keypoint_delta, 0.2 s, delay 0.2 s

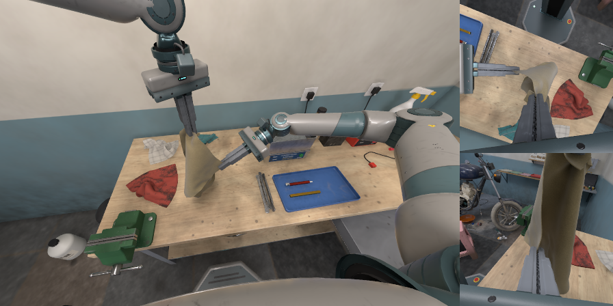R -31 450 340, -82 43 -38, -42 0 91, 2. L -111 283 339, 0 100 0, -79 0 -62, 3. Base. Head -8 48. Camera 1580, 0 75 67, 100 0 0

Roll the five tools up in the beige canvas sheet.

R506484493503512507507513499 L497501495504499496495500493 B500500500
